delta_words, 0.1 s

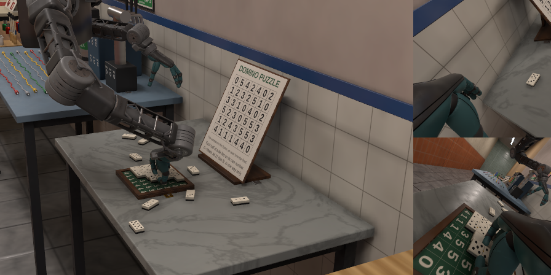R -137 738 1668, -8 98 17, -46 -19 87, 11, tips 18 28 107, 18 64 108, 7 45 63, -10 42 56. L -160 600 2306, 0 100 0, -100 0 6, 96, tips 15 12 123, 21 -106 124, 4 -106 125, -13 -107 122. Camera 755, 1 34 94, 100 -2 0

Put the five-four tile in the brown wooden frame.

R right 1 down 1 away 1 tipaway 0 close 11t499506497i501492497r500500500 L away 1
